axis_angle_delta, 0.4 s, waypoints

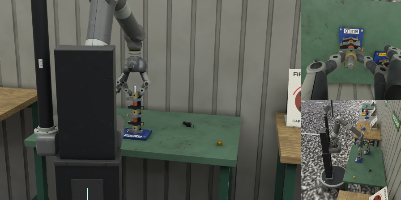R 488 -138 221, 2 -1 -100, 21 98 0, 25, tips 0 -26 175, 30 96 176, 0 23 177, -30 95 176. Base. Camera -1556 -236 757, 96 1 -27, 1 -100 1

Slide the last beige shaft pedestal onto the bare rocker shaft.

position: 0.0 0.0 -0.1; gripper: 2.8; thumb: 0.0 -0.2 0.0; index: 0.0 0.1 0.0; middle: 0.0 0.2 0.0; ring: 0.0 0.0 0.0
base: 0.0 0.0 0.0
